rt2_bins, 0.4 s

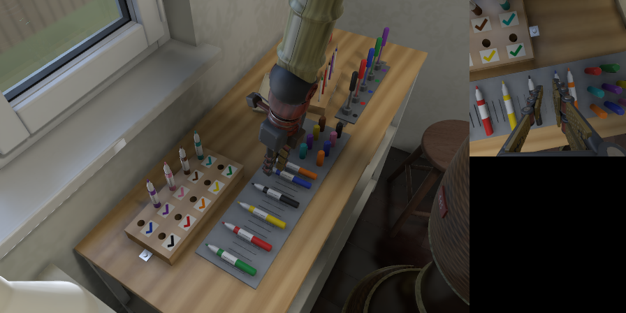R 544 -84 67, 13 -11 -99, -48 -88 3, 19. Camera 463 476 755, 19 -63 -76, -97 -23 -6

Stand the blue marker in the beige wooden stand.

0 121 119 125 136 143 143 218
